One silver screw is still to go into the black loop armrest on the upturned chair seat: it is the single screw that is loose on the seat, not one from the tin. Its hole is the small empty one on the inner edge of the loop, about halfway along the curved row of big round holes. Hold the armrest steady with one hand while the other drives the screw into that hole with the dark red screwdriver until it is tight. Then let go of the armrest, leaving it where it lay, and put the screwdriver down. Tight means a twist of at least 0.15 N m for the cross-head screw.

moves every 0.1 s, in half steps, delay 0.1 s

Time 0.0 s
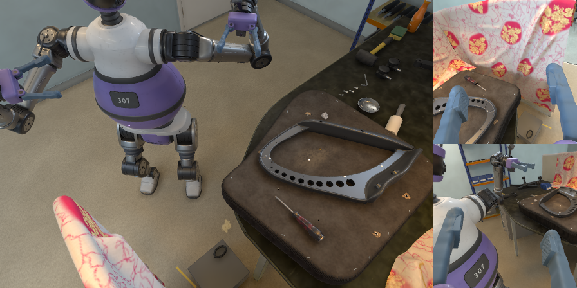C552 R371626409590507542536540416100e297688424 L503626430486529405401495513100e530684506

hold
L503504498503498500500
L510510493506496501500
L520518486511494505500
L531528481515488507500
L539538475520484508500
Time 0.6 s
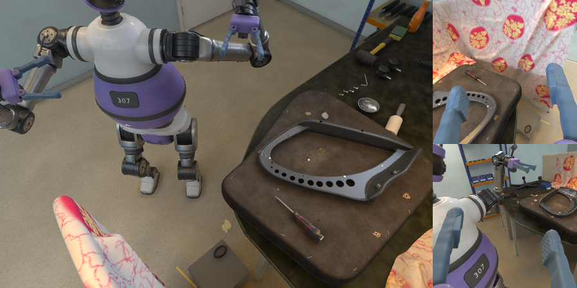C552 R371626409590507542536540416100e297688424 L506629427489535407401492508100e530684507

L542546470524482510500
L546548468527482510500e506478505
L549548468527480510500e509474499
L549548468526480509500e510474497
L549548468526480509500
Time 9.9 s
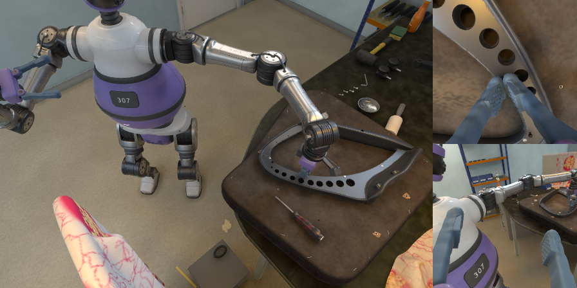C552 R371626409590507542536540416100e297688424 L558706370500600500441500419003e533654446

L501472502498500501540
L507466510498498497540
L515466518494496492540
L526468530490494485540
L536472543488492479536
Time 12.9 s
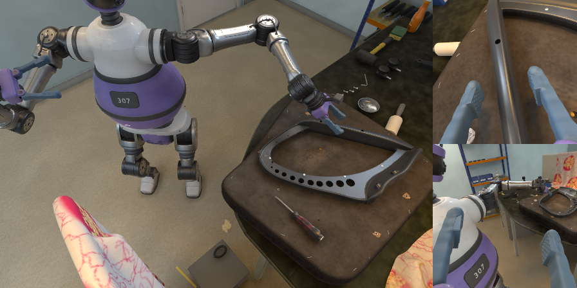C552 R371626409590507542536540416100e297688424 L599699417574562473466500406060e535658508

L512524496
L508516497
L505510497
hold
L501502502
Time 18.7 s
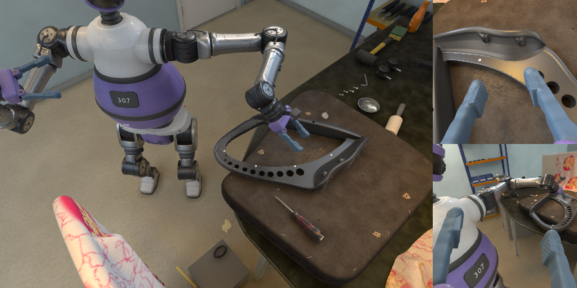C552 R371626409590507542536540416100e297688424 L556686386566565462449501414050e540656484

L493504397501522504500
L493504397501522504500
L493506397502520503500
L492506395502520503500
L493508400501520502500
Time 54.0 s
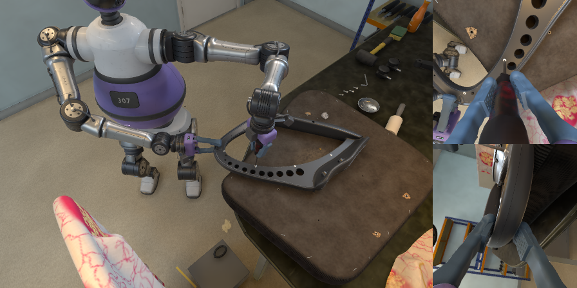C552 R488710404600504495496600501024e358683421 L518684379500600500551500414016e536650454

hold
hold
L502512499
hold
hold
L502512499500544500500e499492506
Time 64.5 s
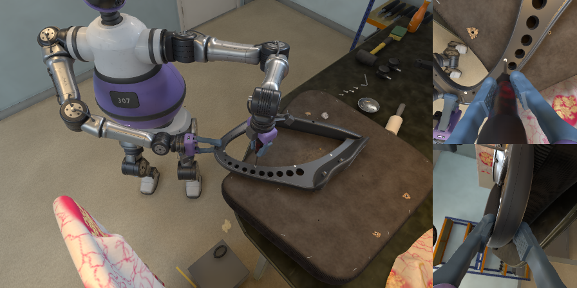C552 R488710404600504495496600501024e358683421 L518683379500600500551500414016e536650454

L500504500
L500508500
L500512500
L500512500
L502512499
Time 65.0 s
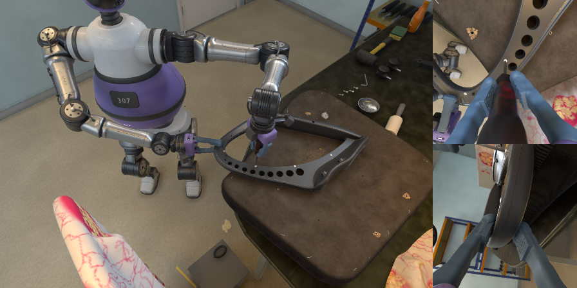C552 R488710404600504495496600501024e358682421 L518684379500600500551500414016e536650455

L502512499
hold
hold
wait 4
L502512499500544500500
L503512498500588500500
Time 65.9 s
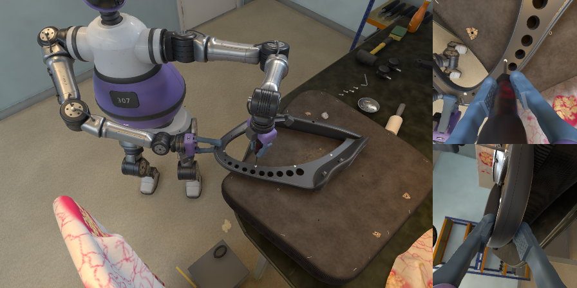C552 R488710404600504495496600501024e358682421 L518684379500600500547500412016e536650455

L503512498502604499500
L503512498502606499500e498494501
L503512498500606500500
L503512498500606500500
L502512496500606500500
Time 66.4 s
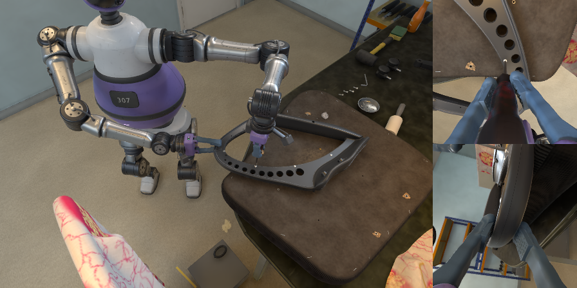C552 R488710404600504495496600501024e358682421 L519684379500600500453500412016e536649454

L502512496500606500500
L502512496500606500500
L501512494499606498500
L499512496499606498500
L500512497500608500500
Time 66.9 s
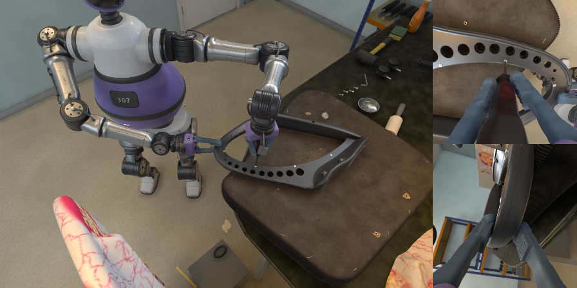C552 R488710404600504495496600501024e358682421 L518684378500600500400500492016e536650453

L500512497500608500500
L499512498498606501500e501496504
L499512498498606501500
L499512498500606500500
L499512498500606500500
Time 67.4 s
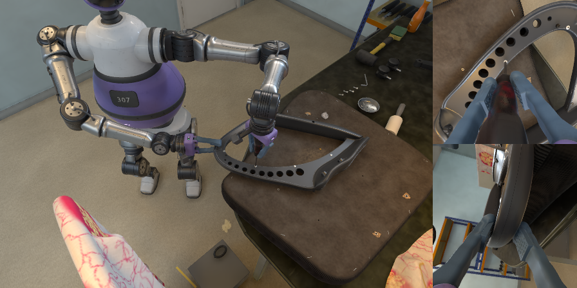C552 R488710404600504495496600501024e359682421 L518684378500600500440500580016e536649453

L500512500498606501500
L500512500498608501500
L502512499498608501500
L502512499500606500500
L500512500500606500500
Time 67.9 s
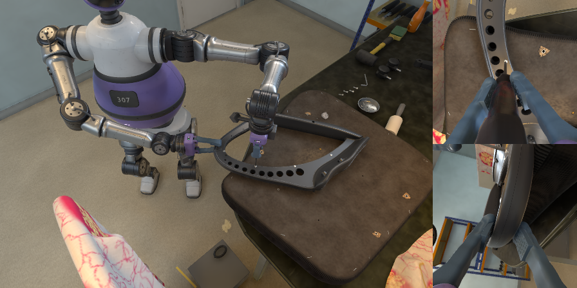C552 R488710404600504495496600501024e359682421 L517684379500600501535500594016e536650454

L500512500498606501500
Re497502500 L502512499498600501500e503496508
L502506499498562501500
L500500497500522500500
L499496498500506500500
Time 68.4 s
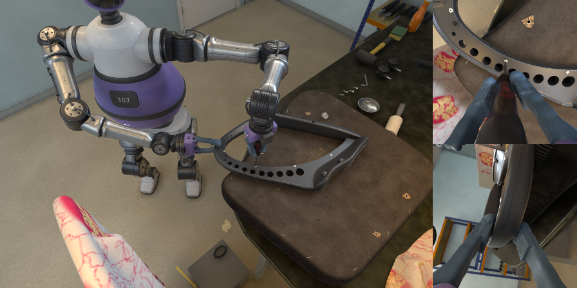C552 R488710404600504495496600501024e358682421 L518684379500600500590500543016e536650454

L499494498498494501500
L500494500498456501500
L500498497500416500500
L500500497500400500500
L500500497500398500500
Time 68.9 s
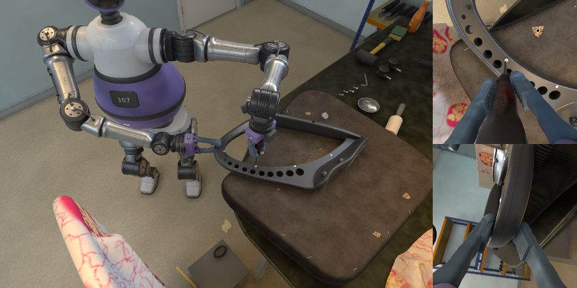C552 R488710404600504495496600501024e358682421 L517683379500600500565500576016e536650454

L502500499500396500500
L500500497500396500500
L500500497500396500500
L502500499500396500500e497494500
L504500499500396500500
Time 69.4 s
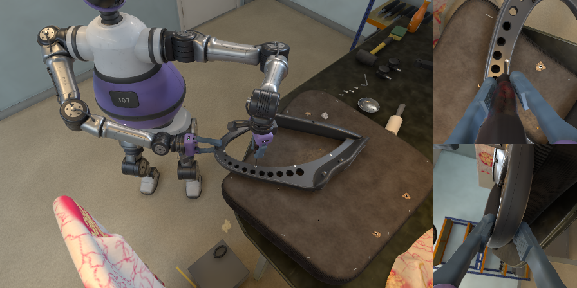C552 R488710404600504495496600501024e358682421 L518683378500600500471500596016e536650453

L503498498500396500500
L502500499500396500500
L503500500500396500500
L504500502500394500500
L502500503500396500500
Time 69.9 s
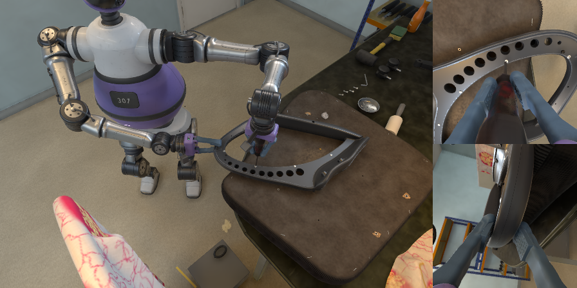C552 R488710404600504495496600501024e358682421 L518683378500600500404500527016e536650453

L501500502500396500500
L501500502500396500500e500494503
L501500502500396500500
L501498502500396500500
L501500502500396500500
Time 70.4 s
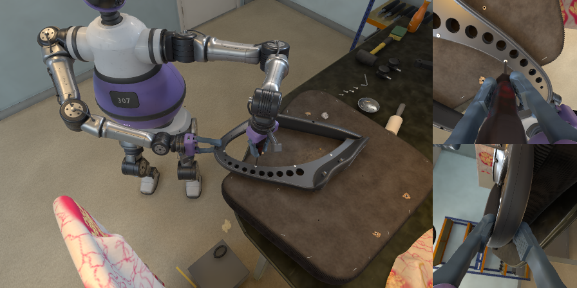C552 R488710404600504495496600501024e358682421 L519683379500600500426500433016e536649454

L500500503500396500500
L500500503500396500500
L498500501500396500500
L498500501500396500500
L498500501500402500500
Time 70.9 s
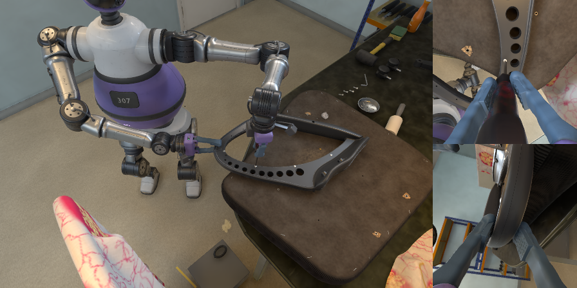C552 R488710404600504495496600501024e358682421 L519683379500600500517500401016e536650454

L498504501500440500500
L500508500
L500510500
L500512500500500500500
hold
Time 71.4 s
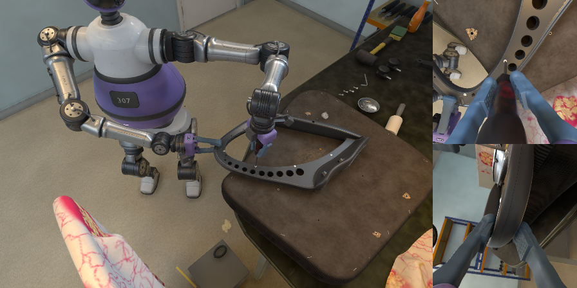C552 R488710404600504495496600501024e358682421 L518684379500600500551500414016e536650455

L502512499501500502500
hold
hold
L500512500
hold
hold
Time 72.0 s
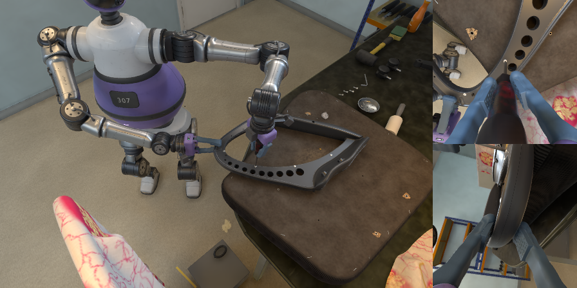C552 R488710404600504495496600501024e358682421 L518684379500600500551500414016e536650455

hold
L502512499501544502500e498492504
L502512499501590502500e501492504
L503512498500604500500e500502497
L502512496500606500500e500504500
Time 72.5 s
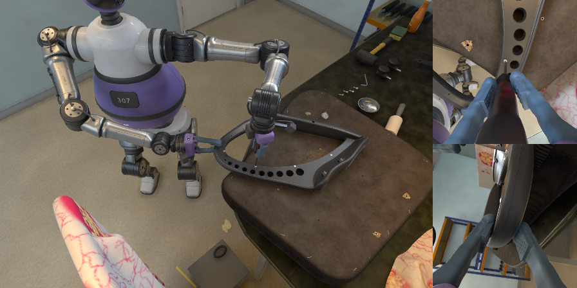C552 R488710404600504495496600501024e358682421 L519684379500600500511500401016e536649455

L502512496500608500500
L502512496500608500500
L502512496500606500500
L502512496500606500500
L500512497500608500500
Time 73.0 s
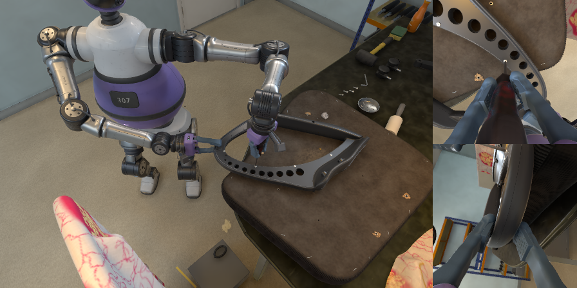C552 R488710404600504495496600501024e358682421 L519684379500600500422500437016e536650454

L500512497499608498500
L500512497499606498500
L500512497500606500500
L500512497500606500500
L500512497500608500500e500498503
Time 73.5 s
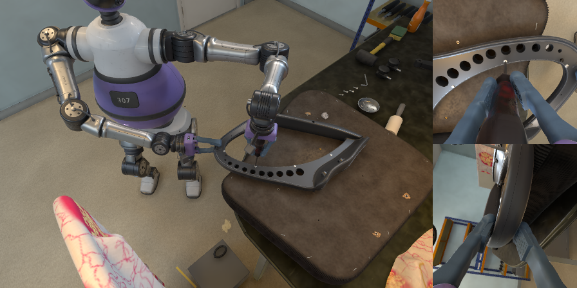C552 R488710404600504495496600501024e358682421 L518684378500600500405500531016e536650453

L500512497500608500500e501496504
L499512498498608501500e501496504
L500512500498606501500
L500512500498606501500
L500512500500608500500
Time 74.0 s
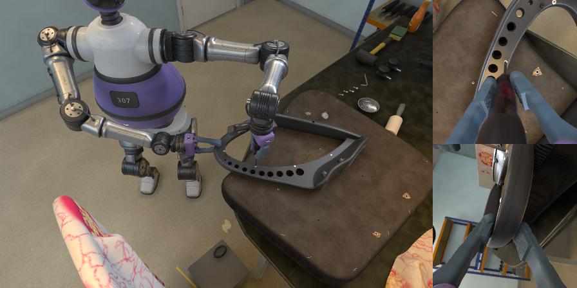C552 R488710404600504495496600501024e358682421 L518684379500600500475500597016e536649454

L500512500500608500500
L502512499500608500500
L502512499498606501500
L502512499498606501500
L500512500498600501500
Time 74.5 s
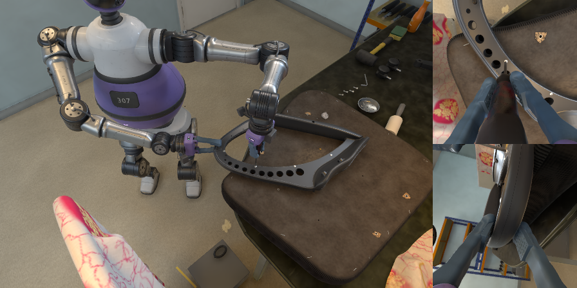C552 R488710404600504495496600501024e358682421 L517684379500600501569500573016e536650454

L502506499500564500500
L502500499
L502496499498506501500
L500492500498494501500
L499494498500456500500
